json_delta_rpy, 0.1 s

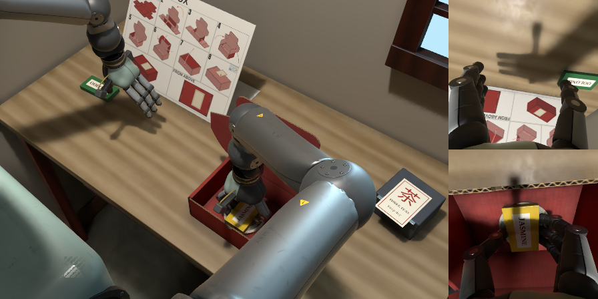R 531 -7 38, 1 0 -100, -4 100 0, 50, tips 0 -35 145, 23 33 146, 0 33 147, -23 33 147. L 583 431 96, 14 1 -99, -18 98 -1, 126, tips 0 75 145, 23 -73 147, 0 -74 147, -23 -73 146. Base. Camera 66 -349 990, 47 41 -78, 65 -76 -1

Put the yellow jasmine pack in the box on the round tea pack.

{"right": {"grip": 0.28}, "left": {"position": {"x": 1.3, "y": 29.5, "z": -1.2}}}
